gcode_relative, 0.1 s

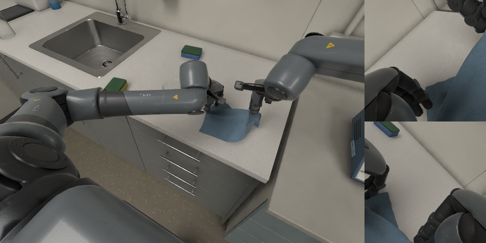R 582 44 108, -2 -1 -100, 97 23 -2, 0, tips 15 37 125, 24 47 124, 6 47 125, -14 43 56. L 577 182 46, 1 0 -100, -99 10 -1, 32, tips 17 -23 123, 26 -71 125, 6 -71 124, -13 -40 66. Camera 115 38 555, 53 31 -79, 50 -87 0

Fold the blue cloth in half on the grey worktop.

T2 G91 G1 X-0.4 Y-3.4 Z-4.8 A0.2 B0.1 C1.0 S32.3
